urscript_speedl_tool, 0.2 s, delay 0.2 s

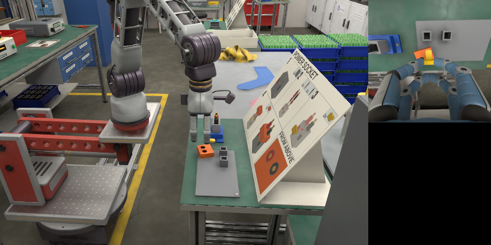R 36 445 713, 0 100 -1, -8 -1 -100, 16, tips 18 -17 146, 18 15 146, -18 5 146, -18 -5 145. Camera 517, -1 49 87, 100 2 0

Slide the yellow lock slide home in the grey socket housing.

speedl(in_tool([-0.031, -0.195, 0.016, -0.02, -0.02, 0.04]), a=5)
rq_move(252)
set_thumb([0.000, 0.000, 0.000])
set_index([0.000, 0.000, 0.000])
set_middle([0.000, 0.000, 0.000])
set_ring([0.000, 0.000, 0.000])
